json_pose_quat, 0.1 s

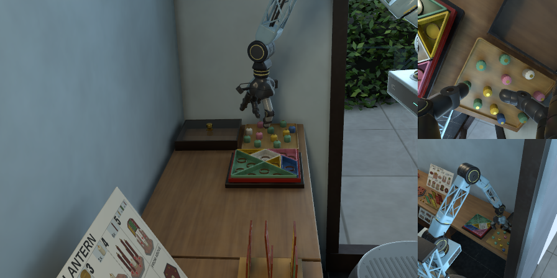R 607 -239 910, 2 -7 -100, 32 -94 7, 51, tips 0 -45 171, 30 121 161, 0 30 160, -30 124 157. Base. Camera 762 1536 1551, 3 -93 -37, -100 0 -6
{"arm": {"position": [0.607, -0.239, 0.910], "rotation": [0.035, 0.986, 0.163, 0.005], "gripper": 0.051, "thumb": [0.000, -0.045, 0.171], "index": [0.030, 0.121, 0.161], "middle": [0.000, 0.030, 0.160], "ring": [-0.030, 0.124, 0.157]}, "base": [0.000, 0.000, 0.000]}

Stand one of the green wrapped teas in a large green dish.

{"arm": {"position": [0.598, -0.259, 0.902], "rotation": [0.035, 0.982, 0.184, 0.006], "gripper": 0.040, "thumb": [0.000, -0.035, 0.158], "index": [0.030, 0.125, 0.157], "middle": [0.000, 0.027, 0.160]}}
